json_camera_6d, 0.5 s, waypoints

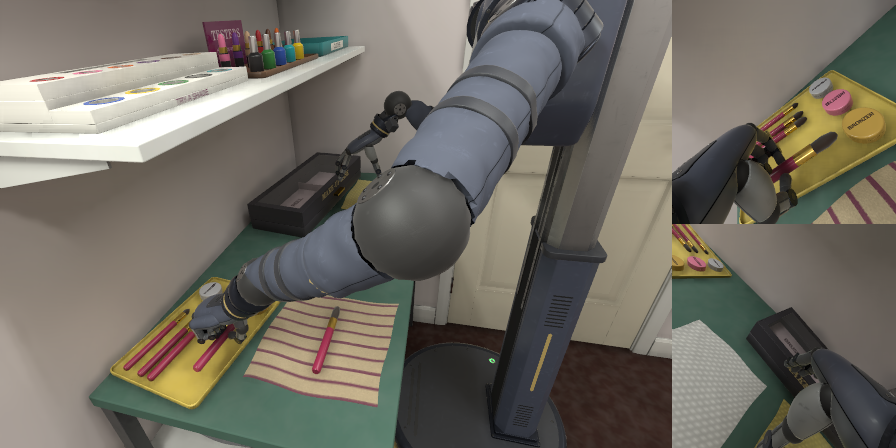R 71 -141 1052, 6 86 50, -99 0 10, 96, tips 15 -12 123, 21 106 124, 4 106 125, -13 107 122, -28 104 102. L -212 220 687, -4 84 53, 93 23 -29, 4, tips 18 -33 106, 18 -60 108, 7 -44 65, -10 -42 57, -22 -41 52. Base. Camera 1021, -6 -86 -50
{"right": {"position": [0.071, -0.141, 1.052], "rotation": [-0.087, 0.503, -0.860, -0.995, 0.004, 0.103], "gripper": 0.096, "thumb": [0.015, -0.012, 0.123], "index": [0.021, 0.106, 0.124], "middle": [0.004, 0.106, 0.125], "ring": [-0.013, 0.107, 0.122], "little": [-0.028, 0.104, 0.102]}, "left": {"position": [-0.212, 0.220, 0.687], "rotation": [0.366, -0.484, 0.795, 0.930, 0.229, -0.289], "gripper": 0.004, "thumb": [0.018, -0.033, 0.106], "index": [0.018, -0.060, 0.108], "middle": [0.007, -0.044, 0.065], "ring": [-0.010, -0.042, 0.057], "little": [-0.022, -0.041, 0.052]}, "base": [0.000, 0.000, 0.000]}

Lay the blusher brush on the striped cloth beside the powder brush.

{"right": {"position": [0.070, -0.141, 1.053], "rotation": [-0.087, 0.503, -0.860, -0.995, 0.004, 0.103], "gripper": 0.096, "thumb": [0.015, -0.012, 0.123], "index": [0.021, 0.106, 0.124], "middle": [0.004, 0.106, 0.125], "ring": [-0.013, 0.107, 0.122], "little": [-0.028, 0.104, 0.102]}, "left": {"position": [-0.060, 0.203, 0.700], "rotation": [0.304, -0.494, 0.815, 0.925, 0.356, -0.129], "gripper": 0.000, "thumb": [0.018, -0.035, 0.105], "index": [0.018, -0.056, 0.106], "middle": [0.007, -0.044, 0.065], "ring": [-0.010, -0.041, 0.058], "little": [-0.021, -0.041, 0.052]}, "base": [0.000, 0.000, 0.000]}
